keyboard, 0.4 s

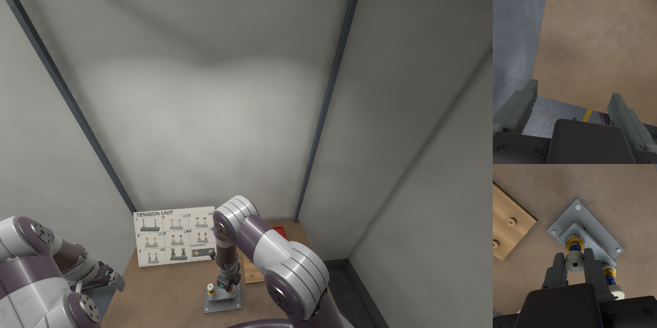R -67 814 292, 0 100 0, -47 0 -88, 25. L -515 721 241, 0 100 0, 97 0 23, 94. Base. Camera 958, 0 56 83, 100 0 0

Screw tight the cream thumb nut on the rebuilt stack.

R> f1 q15 z15
